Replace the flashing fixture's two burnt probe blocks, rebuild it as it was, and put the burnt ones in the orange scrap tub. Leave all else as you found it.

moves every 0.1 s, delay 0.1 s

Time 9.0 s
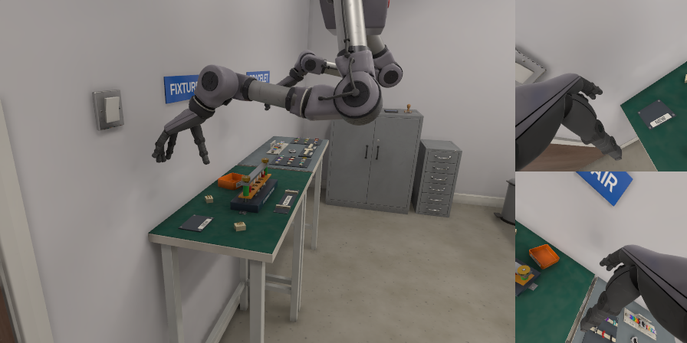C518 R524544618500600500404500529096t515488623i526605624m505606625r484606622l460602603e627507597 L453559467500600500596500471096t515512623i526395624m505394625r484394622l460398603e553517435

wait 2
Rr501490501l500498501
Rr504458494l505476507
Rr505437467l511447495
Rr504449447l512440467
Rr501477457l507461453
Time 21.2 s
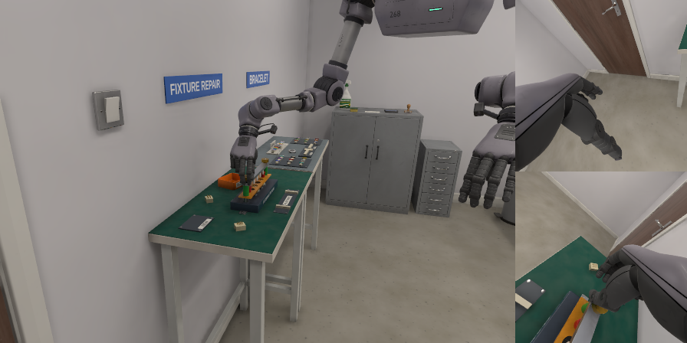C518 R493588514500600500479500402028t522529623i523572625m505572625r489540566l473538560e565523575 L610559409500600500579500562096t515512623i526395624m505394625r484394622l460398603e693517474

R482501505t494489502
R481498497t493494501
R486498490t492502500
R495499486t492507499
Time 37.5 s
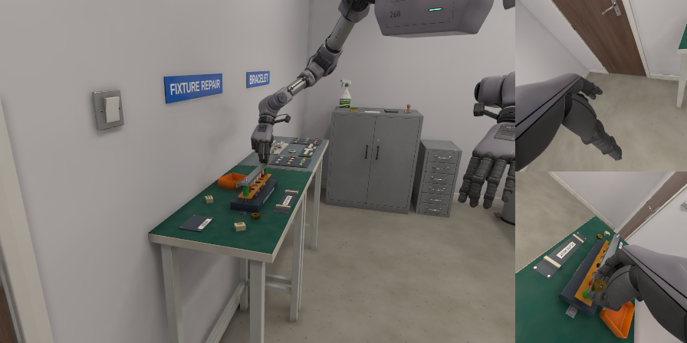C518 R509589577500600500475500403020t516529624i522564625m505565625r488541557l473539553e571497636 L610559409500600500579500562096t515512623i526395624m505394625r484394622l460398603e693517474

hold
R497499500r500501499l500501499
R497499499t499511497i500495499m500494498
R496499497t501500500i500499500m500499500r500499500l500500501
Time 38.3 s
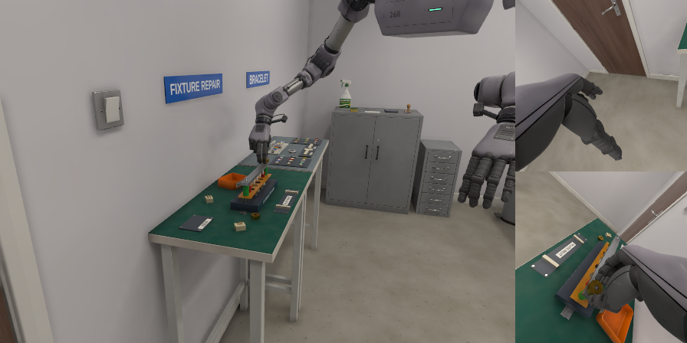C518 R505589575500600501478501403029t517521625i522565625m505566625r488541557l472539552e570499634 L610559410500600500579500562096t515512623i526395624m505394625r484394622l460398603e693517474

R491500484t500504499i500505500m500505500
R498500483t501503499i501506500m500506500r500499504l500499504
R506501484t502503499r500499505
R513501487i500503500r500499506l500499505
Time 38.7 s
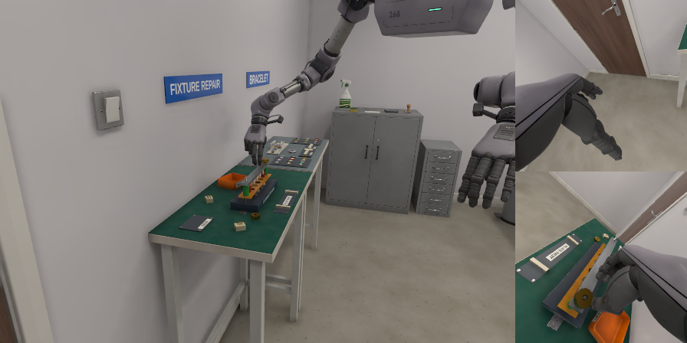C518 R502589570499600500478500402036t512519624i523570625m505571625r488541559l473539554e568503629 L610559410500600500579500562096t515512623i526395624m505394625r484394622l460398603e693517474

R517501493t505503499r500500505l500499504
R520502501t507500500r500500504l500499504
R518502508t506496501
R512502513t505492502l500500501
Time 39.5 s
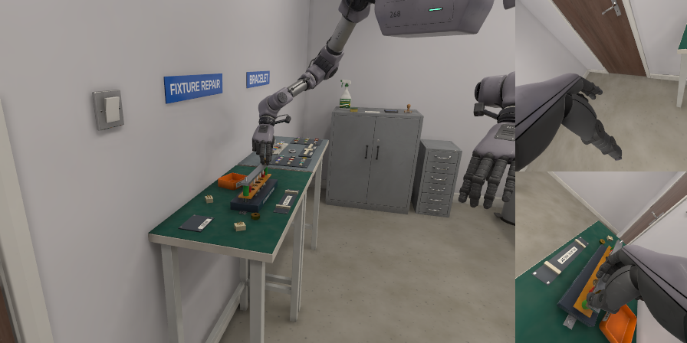C518 R509589573500600500477500403036t522521624i523572625m505572625r489540565l473537559e573501633 L610559409500600500579500562096t515512623i526395624m505394625r484394622l460398603e693517474

R482499499t492497500
R484499493t492502500
R490499488t494506500
R498500485t498507500
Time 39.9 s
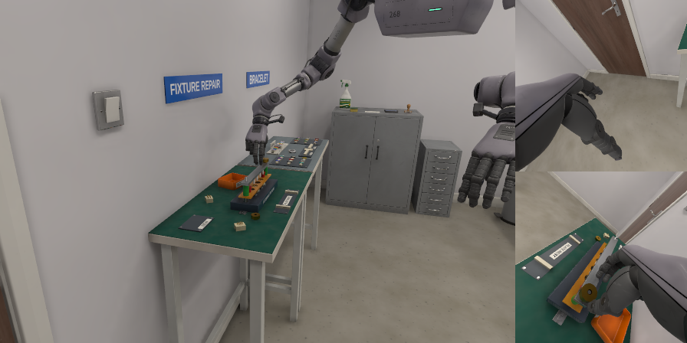C518 R503589572500600500478500403043t513514625i523572625m505572625r489540565l473537559e569501631 L610559410500600500579500562096t515512623i526395624m505394625r484394622l460398603e693517474

R506501486t501508499
R512500489t503507499
R517500494t506506500
R520502501t508503500
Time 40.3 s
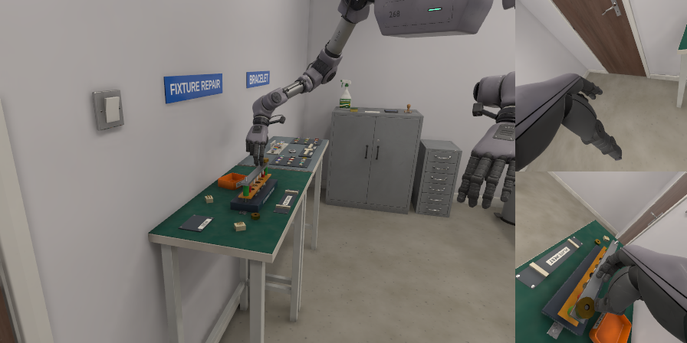C518 R504588567499600500478500402036t507521624i523572625m505572625r489540565l473537559e570505628 L610559409500600500579500562096t515512623i526395624m505394625r484394622l460398603e693517474

R518503508t508498501
R512503514t507493501
R503502517t504490502
R495501517t501488502
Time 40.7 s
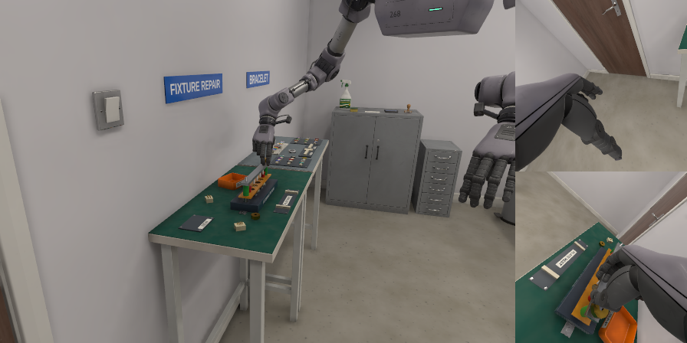C518 R510589569500600500478500403027t519530623i523572625m505572625r489540565l473537559e574503631 L610559409500600500579500562096t515512623i526395624m505394625r484394622l460398603e693517474

R488500513t497488502
R483500507t494490501
R481499499t493494500
R484499492t492501500
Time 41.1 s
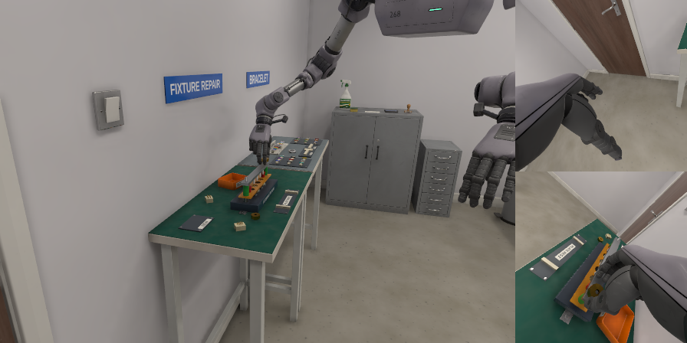C518 R506589574500600500477500403044t520513625i523572625m505572625r489540565l473537559e570500633 L610559410500600500579500562096t515512623i526395624m505394625r484394622l460398603e693517474

R491500488t494505500
R498500485t496509499
R506500486t499509499
R513500489t502510499
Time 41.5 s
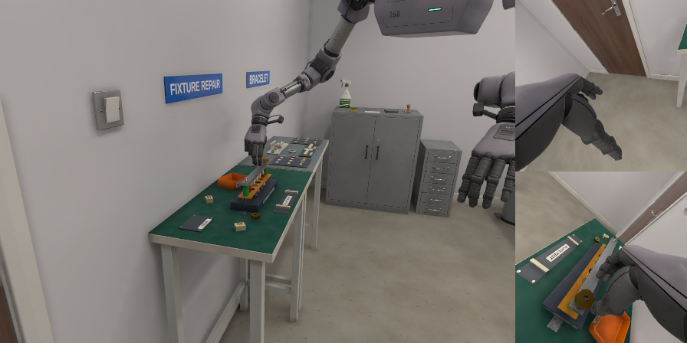C518 R502589569500600500478500402043t509514624i523572625m505572625r489540565l473537559e569504629 L610559410500600500579500562096t515512623i526395624m505394625r484394622l460398603e693517474

R517500494t506509500
R520501500t510506500
R518502508t510500501
R511503514t508495501
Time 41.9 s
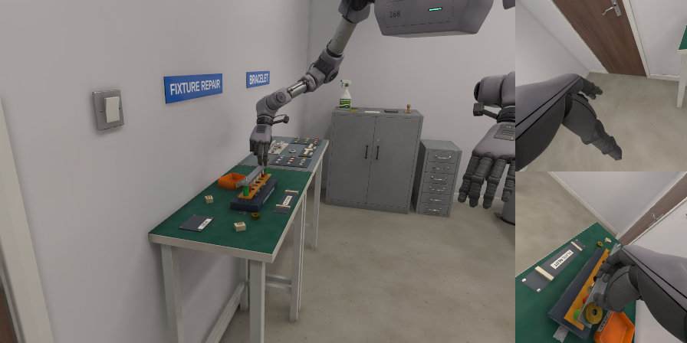C518 R508588567499600500478500402027t513530623i523572625m505572625r489540565l473537559e573504629 L610559409500600500579500562096t515512623i526395624m505394625r484394622l460398603e693517474

R503502517t504491502
R495501516t501489502
R492501512t497487502
R493501507t494489501
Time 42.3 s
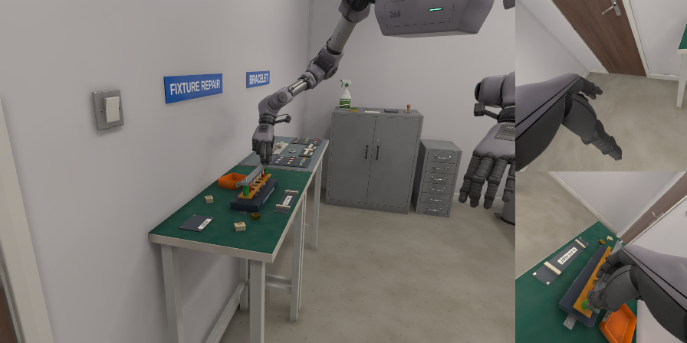C518 R509589572500600500477500403032t523526624i523572625m505572625r489540565l473537559e573500633 L610559409500600500579500562096t515512623i526395624m505394625r484394622l460398603e693517474

Rt493492501
Rt492497500
R499499500t493500500
R499499500t494503500
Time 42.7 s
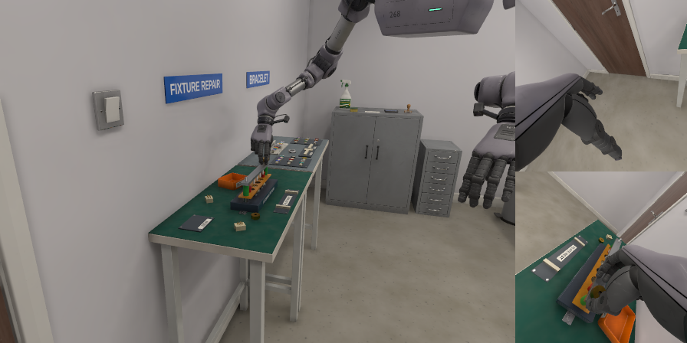C518 R508589574500600500477500403043t516514625i523572625m505572625r489540565l473537559e571500634 L610559409500600500579500562096t515512623i526395624m505394625r484394622l460398603e693517474

R496500500t497505499
R489500500t498506499
R485499497t500507499
R486499491t500508499
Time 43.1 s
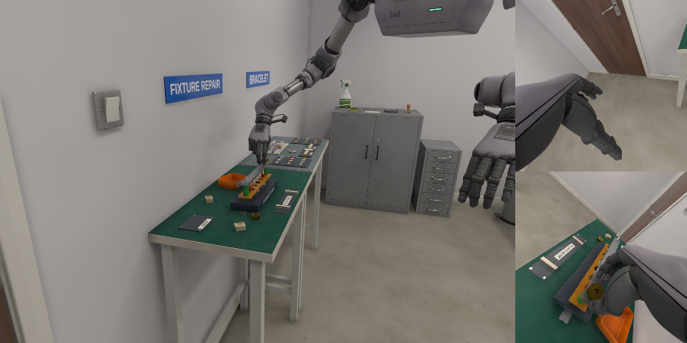C518 R505589574500600500478500403042t512515625i523572625m505572625r489540565l473537559e570500633 L610559410500600500579500562096t515512623i526395624m505394625r484394622l460398603e693517474

R493500487t502508500
R500500486t503508500
R507501487
R513501490t504504500
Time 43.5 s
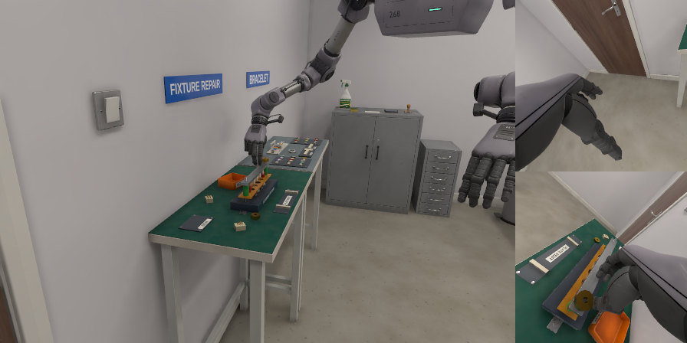C518 R502588570500600500478500403036t511521624i523572625m505572625r489540565l473537559e569504629 L610559409500600500579500562096t515512623i526395624m505394625r484394622l460398603e693517474

R518501495t505502500
R519501502t506499500
R516502509t505495501
R510502514t503492501
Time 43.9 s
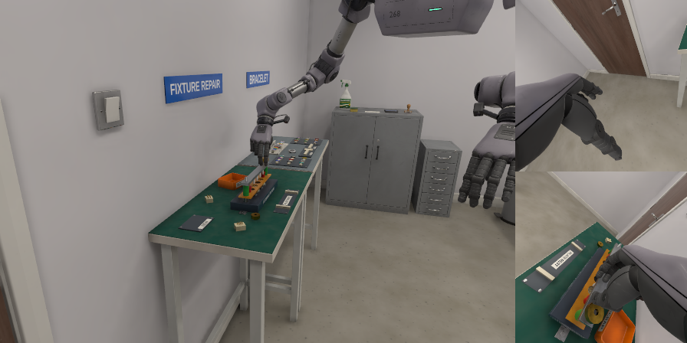C518 R509588567500600500478500402027t516530623i523572625m505572625r489540565l473537559e573504629 L610559409500600500579500562096t515512623i526395624m505394625r484394622l460398603e693517474

R502501516t501490501
R494501517t499489501
R487501512t496489501
R482500507t493491501
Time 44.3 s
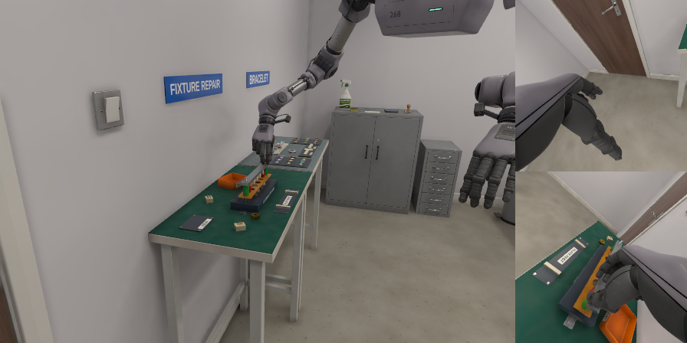C518 R509589573500600500477500403034t523523624i523572625m505572625r489540565l473537559e572500634 L610559409500600500579500562096t515512623i526395624m505394625r484394622l460398603e693517474

R481499499t492495500
R484499492t492502500
R492499487t495506500
R500500486t498507500
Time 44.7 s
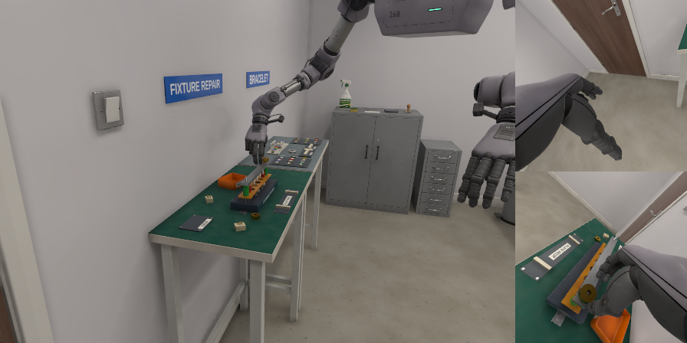C518 R502588572500600500478500403045t513513625i523572625m505572625r489540565l473537559e568502631 L610559410500600500579500562096t515512623i526395624m505394625r484394622l460398603e693517474

R508500487t501508500
R514500490t503507499
R518501495t507508500
R520502502t510504500
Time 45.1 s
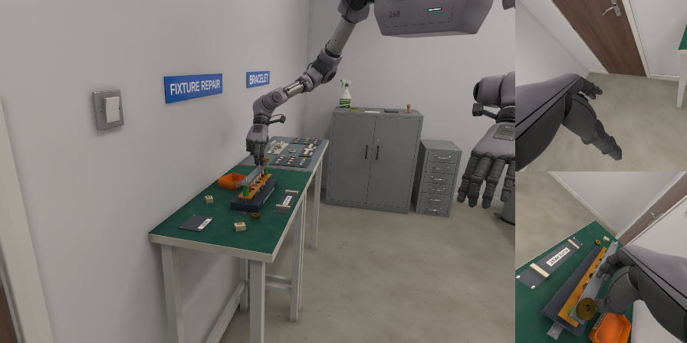C518 R505588567499600500478500402034t507523623i523572625m505572625r489540565l473537559e570505628 L610559409500600500579500562096t515512623i526395624m505394625r484394622l460398603e693517474

R517503510t509499501
R510503515t507494501
R502502517t503491502
R494501517t500488502
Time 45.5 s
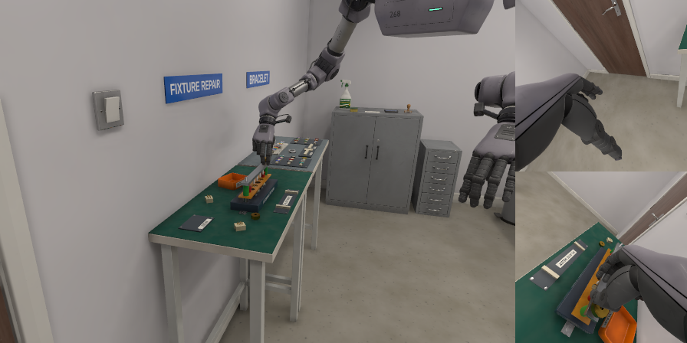C518 R510588570500600500478500403028t520529623i523572625m505572625r489540565l473537559e574502632 L610559409500600500579500562096t515512623i526395624m505394625r484394622l460398603e693517474

R487500511t497491501
R482499505t494494500
R483499497t494500500
R486500491t495505500
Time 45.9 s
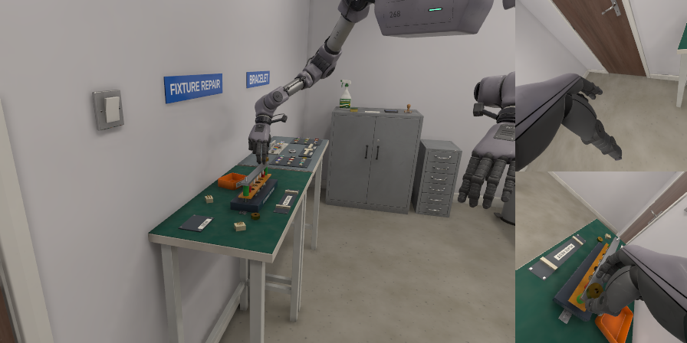C518 R505588574500600500477500403044t517514625i523572625m505572625r489540565l473537559e570500633 L610559410500600500579500562096t515512623i526395624m505394625r484394622l460398603e693517474

R494500487t498506500
R501500486t500507499
R508500488t502507499
R514501490
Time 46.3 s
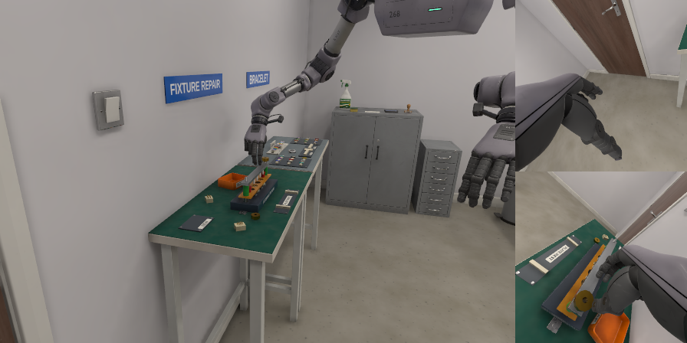C518 R502588569500600500478500402039t510519624i523572625m505572625r489540565l473537559e569504629 L610559410500600500579500562096t515512623i526395624m505394625r484394622l460398603e693517474

R519502497t505503500
R520502504t506498501
R515502511
R507502515t502492502
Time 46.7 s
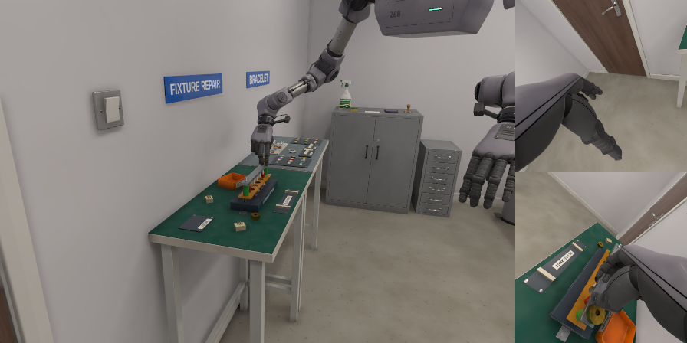C518 R509588567500600500478500403029t516528623i523572625m505572625r489540565l473537559e573504630 L610559409500600500579500562096t515512623i526395624m505394625r484394622l460398603e693517474

R500501516t500491502
R496500516t498492501
R493499515t496494500
R494498514t495498500
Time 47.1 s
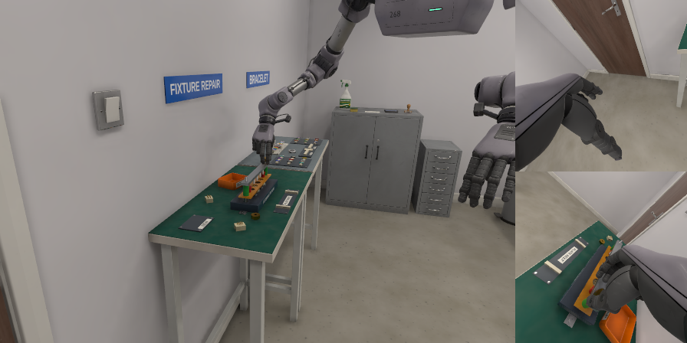C518 R509588573500600500477500403039t518519625i523572625m505572625r489540565l473537559e572500634 L610559410500600500579500562096t515512623i526395624m505394625r484394622l460398603e693517474

R497498510t497500500
R499500505t499502500
Rt500503499
hold
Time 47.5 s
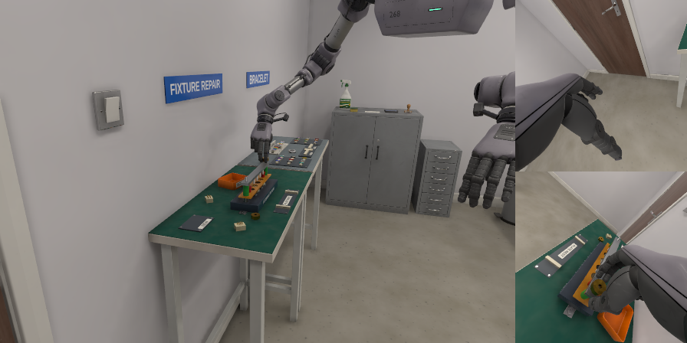C518 R508588577500600500478500403039t515519625i523572625m505572625r489540565l473537559e570496637 L610559409500600500579500562096t515512623i526395624m505394625r484394622l460398603e693517474

Rt500502500
Rt500503500i500498500m500497500
R501499500t500507500i499494500m500493500
Rt500510500i499491500m500495500
Rt500504500i500496500m500495500
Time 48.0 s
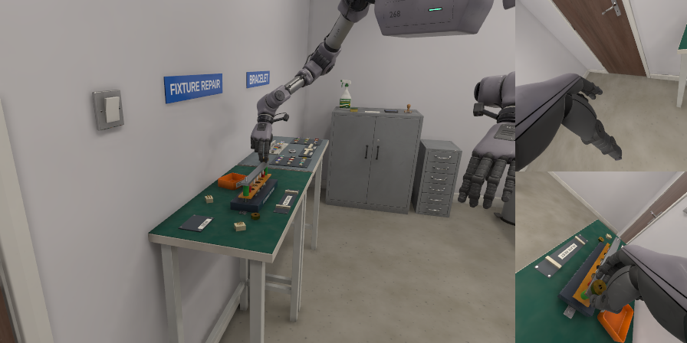C518 R508588577500600500478500403028t515525624i522568625m505568625r489540565l473537559e570496637 L610559409500600500579500562096t515512623i526395624m505394625r484394622l460398603e693517474

Rt500499500i500496500m500495500
Rt500506498i500498499m500497499
Rt501517495i499493498m500494497r500500498l500500498
Rt502522493i499492497m500493496r500500497
Rt502520494l500500497
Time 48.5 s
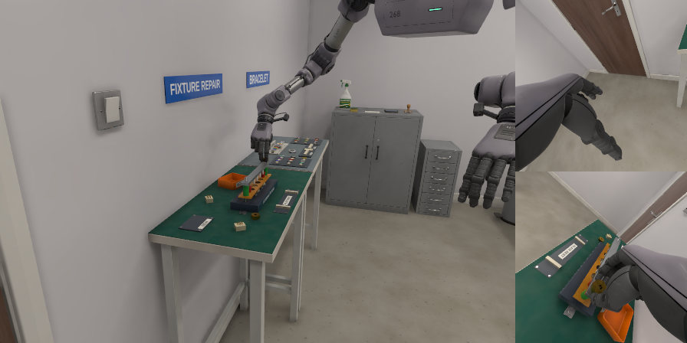C518 R508588577500600500478500403023t515527624i522565625m505565625r489540565l473537559e570496637 L610559409500600500579500562096t515512623i526395624m505394625r484394622l460398603e693517474

R499499500m500491497r500500497
R499498500t502518495r500500497l500500498
R499496500l500500498
Rr500501497l500500498
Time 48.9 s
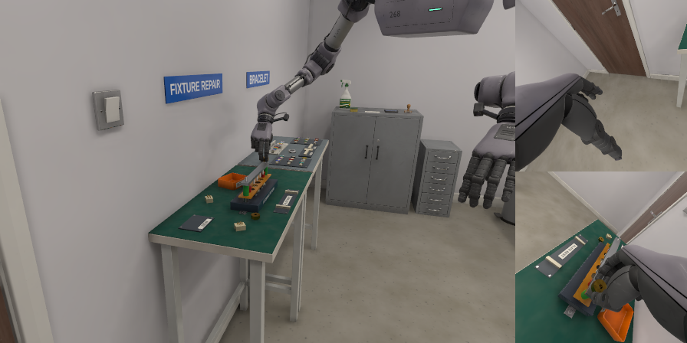C518 R508588577500600500477500403021t515529624i522564625m505565625r489540562l473537556e570496637 L610559409500600500579500562096t515512623i526395624m505394625r484394622l460398603e693517474

R500498500
Rr500501497l500501498
hold
hold
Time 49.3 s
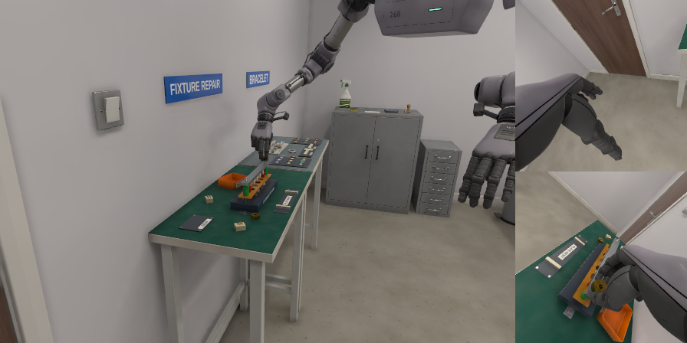C518 R508586577500600500477500403021t515529624i522565625m505565625r488541558l473538554e569495638 L610559409500600500579500562096t515512623i526395624m505394625r484394622l460398603e693517474

R499494500r500501499l500501498
R500488500
R501488501500504500500
R503492503500509500500
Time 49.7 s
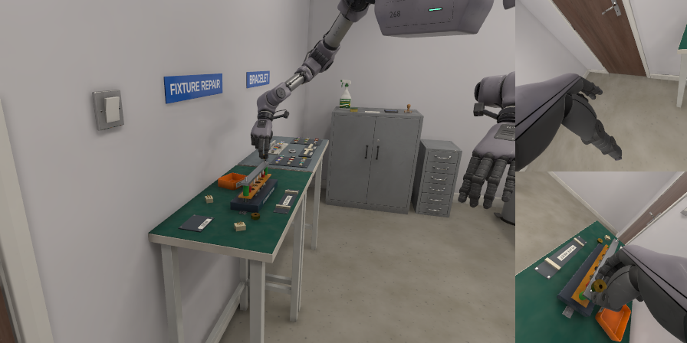C518 R508584577500600500478500403021t515529624i522565625m505565625r488542556l473539551e568492639 L610559409500600500579500562096t515512623i526395624m505394625r484394622l460398603e693517474

R507496505500517500500
R510499507500525500500t502521493i499490497m500490495l500501500
R513500508500532500500t502523492i499489497m500488495
R514500508500535501500t503526490i499487496m500487494
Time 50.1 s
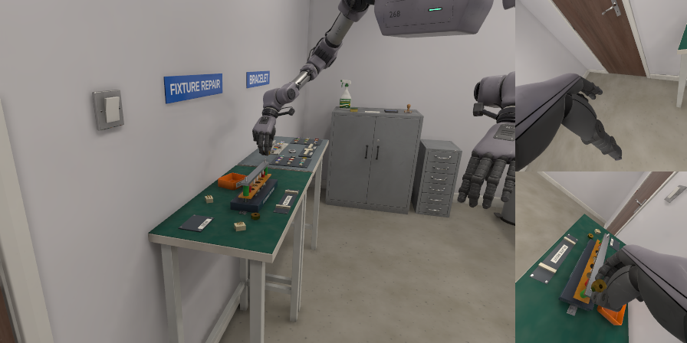C518 R510582579500600501459501409021t515529624i522565625m505565625r488543556l472539551e575490643 L610559409500600500579500562096t515512623i526395624m505394625r484394622l460398603e693517474

R516502509500539501500m500487495
R517507510500543501500
R517516512500546501500
R517526511500545501500
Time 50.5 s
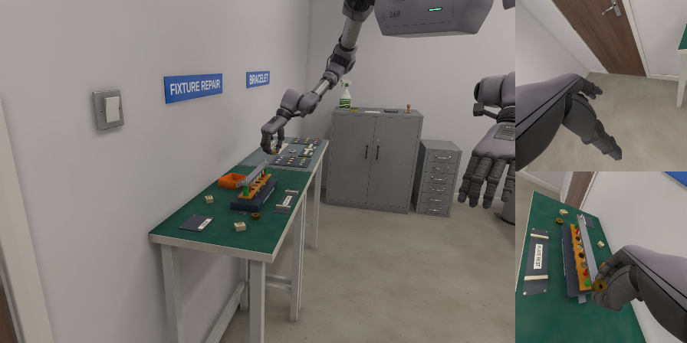C518 R517583583501600500413501451020t515530624i522564625m505565625r488543556l472540551e595497639 L610559410500600500579500562096t515512623i526395624m505394625r484394622l460398603e693517474

R516533510500542500500
R514536509501536500500
R510538507501528500500
R508538504500519500500
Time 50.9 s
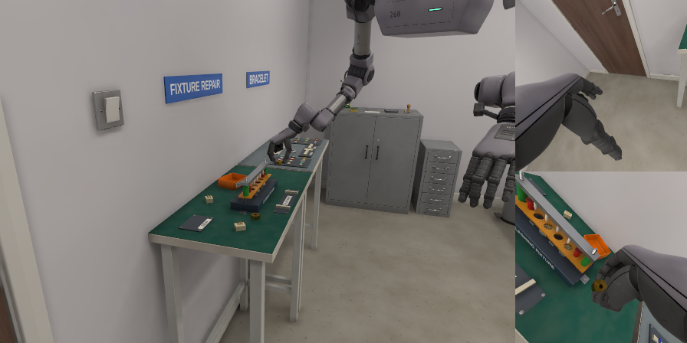C518 R524596588500600500401500511020t515530624i522564625m505565625r488543556l472540551e610508622 L610559409500600500579500562096t515512623i526395624m505394625r484394622l460398603e693517474

R504534503500510500500
R502530502
R500522500
R500513500
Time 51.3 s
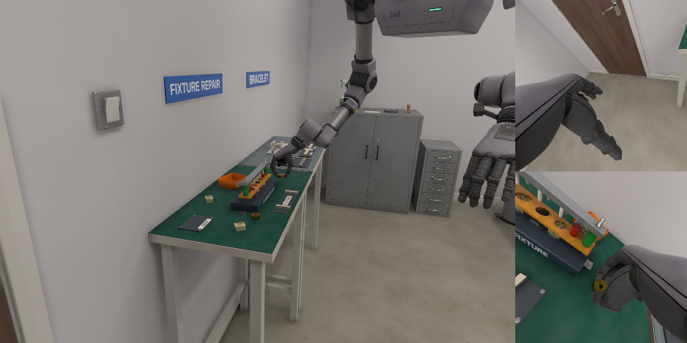C518 R526611589500600500404500529020t515530624i522564625m505565625r488543556l472540551e608515612 L610559409500600500579500562096t515512623i526395624m505394625r484394622l460398603e693517474

R500505501
Rt502517495i499491498m500490496r500501499
R500500500
hold
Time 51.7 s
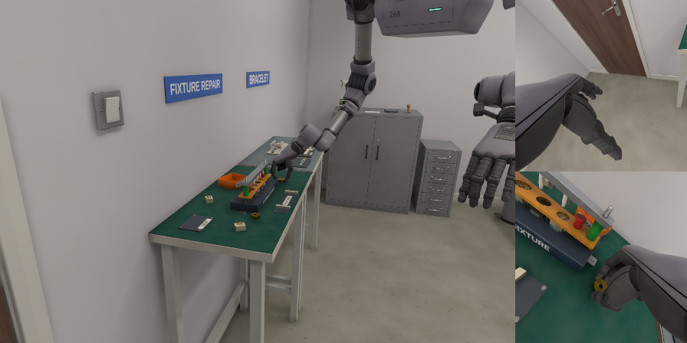C518 R526614589500600500404500529020t515530624i522565625m505565625r488543556l472540551e607516610 L610559409500600500579500562096t515512623i526395624m505394625r484394622l460398603e693517474

Rt502517495i499492497m500491496
Rt501508498i500496499m500496499
Rt500501500i500501500m500500501
Rt500500499m500501500
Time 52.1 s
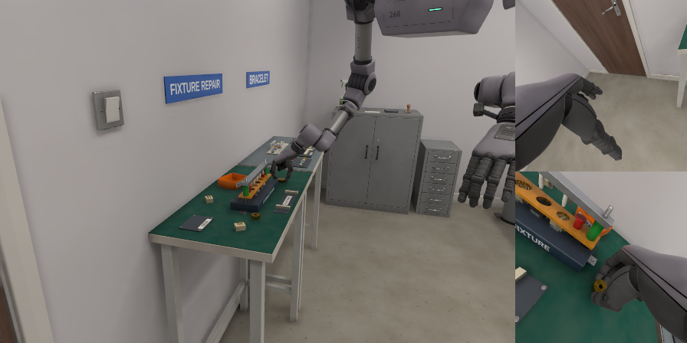C518 R526615589500600500404500529021t515529624i522564625m505565625r488544555l472540551e607516610 L610559409500600500579500562096t515512623i526395624m505394625r484394622l460398603e693517474

Rt500500499i500501500m500501500
Rt500500499i500501500
Rt500499500i500502500m500502500
Rt500495501i501505500m500506500r500499501l500500501
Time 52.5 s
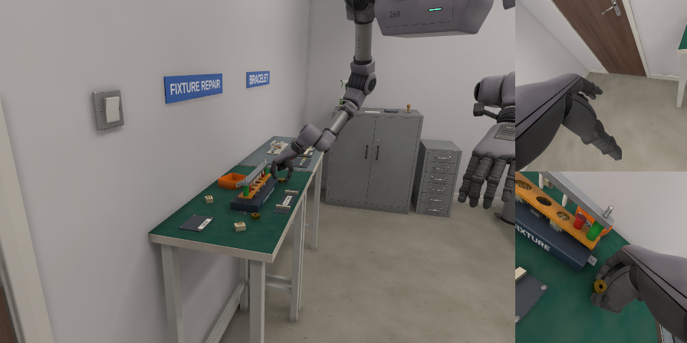C518 R526615589500600500404500529025t515527623i522566625m505567625r488544555l472540551e607516610 L610559409500600500579500562096t515512623i526395624m505394625r484394622l460398603e693517474

Rt501491501i501508500m500509500r500499505l500499504
Rt500493501m500506500r500499505l501498505
Rr500499505l501498506
Rr500499505
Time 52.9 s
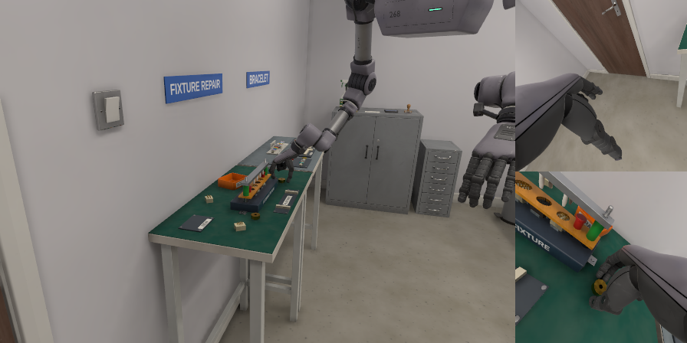C518 R526615589500600500404500529040t515520624i523573625m505575625r488542559l473539554e607516610 L610559409500600500579500562096t515512623i526395624m505394625r484394622l460398603e693517474

Rr500499504l500500503
Rr500498504
Rl500500501
hold
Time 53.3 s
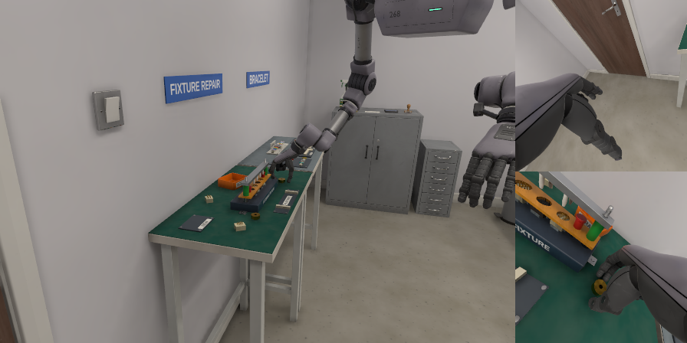C518 R526615589500600500404500529041t515518625i523575625m505575625r489540565l473538559e607516610 L610559409500600500579500562096t515512623i526395624m505394625r484394622l460398603e693517474

hold
R500495500
R500489500
R500479500
R500467500
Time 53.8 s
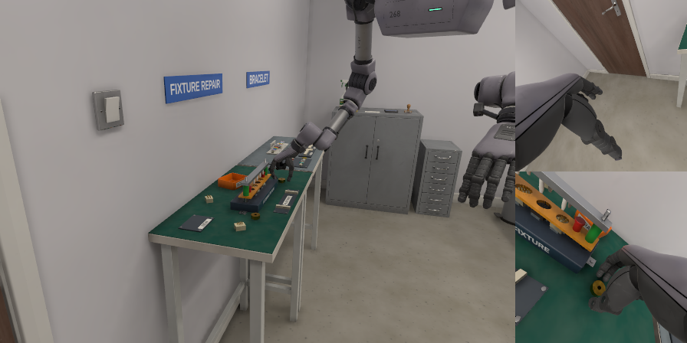C518 R526612589500600500404500529041t515518625i523575625m505575625r489540566l473538559e608515611 L610559409500600500579500562096t515512623i526395624m505394625r484394622l460398603e693517474

R499461499
R498459497
R493459490
R487461481
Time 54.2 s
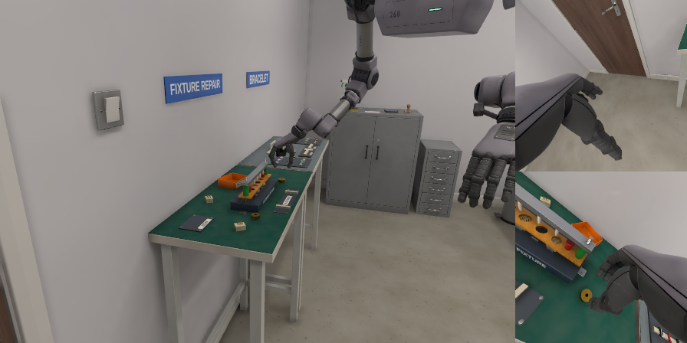C518 R526598589500600500404500529041t515518625i523575625m505575625r489540566l473538559e612510619 L610559409500600500579500562096t515512623i526395624m505394625r484394622l460398603e693517474

R480467469
R475479461
R472488456
R471496455
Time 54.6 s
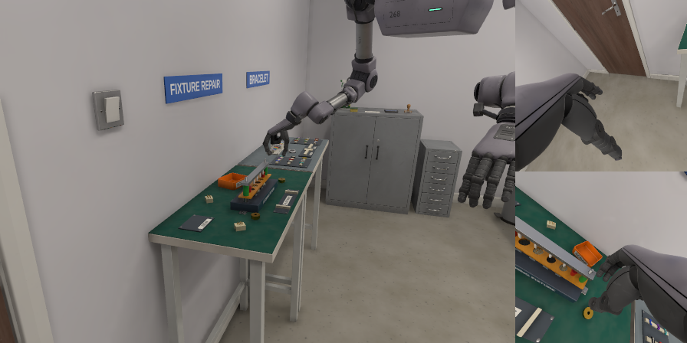C518 R519583579500600500404500529041t515518625i523575625m505575625r489540566l473538559e609515612 L610559410500600500579500562096t515512623i526395624m505394625r484394622l460398603e693517474

R470502455
R471506457
R476514464
R481524471
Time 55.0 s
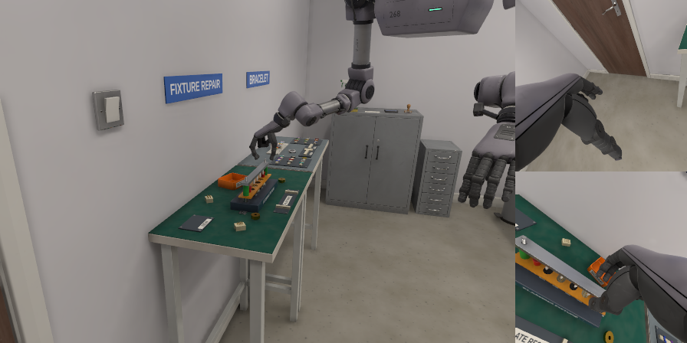C518 R505582557501600500404501529041t515518625i523575625m505575625r489540566l473538559e599524591 L610559409500600500579500562096t515512623i526395624m505394625r484394622l460398603e693517474

R489526482500501501500
R495519492
R499512498
hold
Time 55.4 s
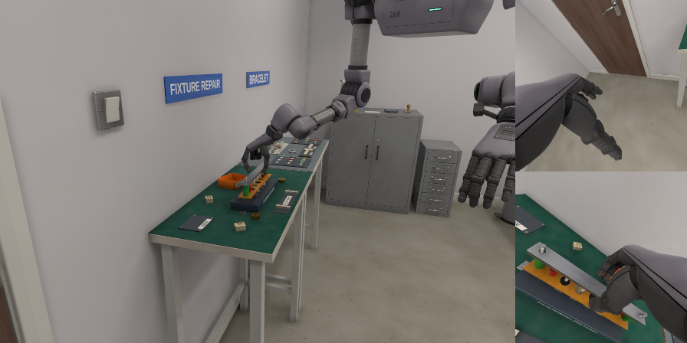C518 R499592548500600500404500529041t515518625i523575625m505575625r489540566l473538559e593526580 L610559409500600500579500562096t515512623i526395624m505394625r484394622l460398603e693517474

hold
Rt500502500m500499500
Rt500505500i500497500m500496500
Rt500508500i499493500m500492500
Rt500510500i499490500m500490500
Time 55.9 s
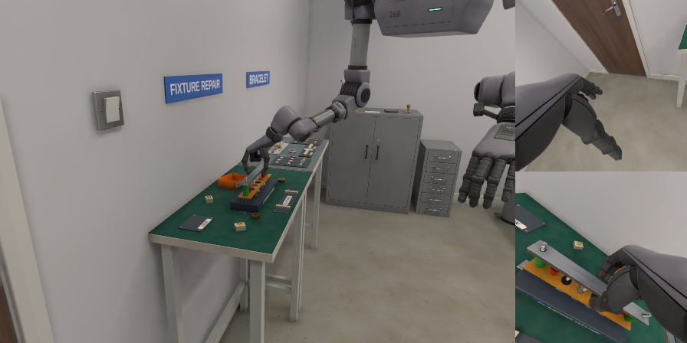C518 R499593548500600500404500529040t515519625i523575625m505575625r489540566l473538559e592526580 L610559409500600500579500562096t515512623i526395624m505394625r484394622l460398603e693517474

Rt500506500i499490500m500495500
Rt500505500i500495500m500494500
Rt501507498i500497499m500496498
Rt502521493i499492497m500490496r500501498l500500498
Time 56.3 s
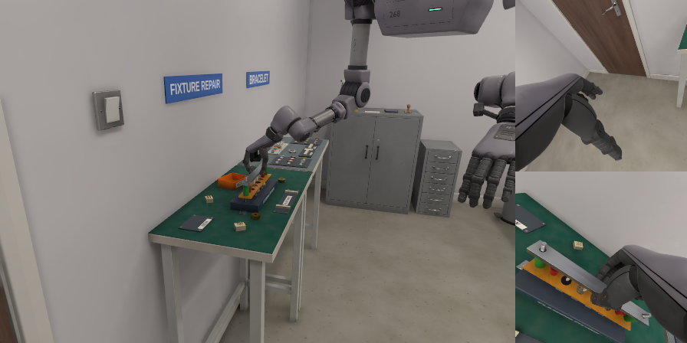C518 R499593548500600500404500529023t515527625i522565626m505565626r489540566l473538559e592526580 L610559409500600500579500562096t515512623i526395624m505394625r484394622l460398603e693517474

Rt504533486i499486495m500485493r500500497
R500497500t504534485i499484494m500484492l500500497
R500492500t504534485i499482494m500482492r500500497
R499482500r500500497l500500498
